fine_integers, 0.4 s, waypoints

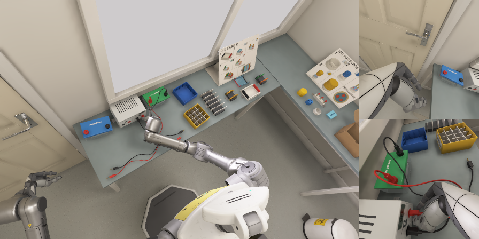R 701 -80 823, 65 36 -67, -15 -81 -57, 8, tips 16 35 133, 16 70 136, 7 48 70, -11 46 63. L 567 461 1021, -2 -72 -70, -83 -38 41, 10, tips 15 -32 134, 16 -69 135, 7 -46 79, -11 -43 71. Base. Camera 238 218 2029, 25 -37 -89, -54 -82 18
70132,-7957,82272,-24321,4723,-8476,805,1603,3479,13333,1617,6983,13572,726,4826,6964,-1071,4559,6265,56680,46104,102074,21017,-11355,4558,989,1545,-3178,13434,1632,-6927,13540,718,-4648,7944,-1082,-4298,7085,0,0,0

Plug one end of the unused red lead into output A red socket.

69634,-8346,82872,-24279,4672,-8601,960,1567,3175,13340,1665,6933,13568,731,4518,7775,-1072,4306,7079,56699,46121,102068,21060,-11339,4535,1044,1525,-3225,13361,1617,-6849,13527,708,-4659,7899,-1081,-4313,7054,24,-10,-3
